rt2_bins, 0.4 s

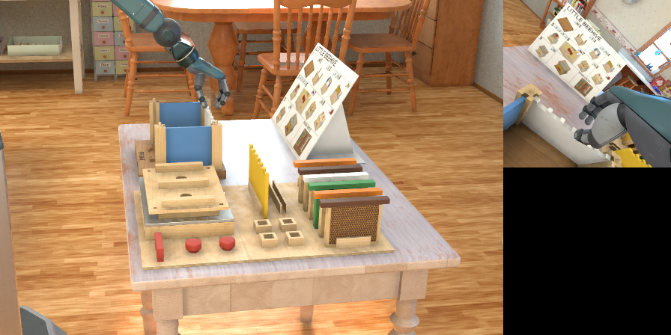R -66 -701 178, 0 -3 -100, -21 -98 3, 19, tips 15 30 124, 24 63 125, 6 64 126. Base. Camera -2022 -47 804, 86 -34 -37, -36 -93 2

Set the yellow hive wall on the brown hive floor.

0 127 117 148 134 129 131 206 128 128 128 128 128 128 128 128 128 128 128 128
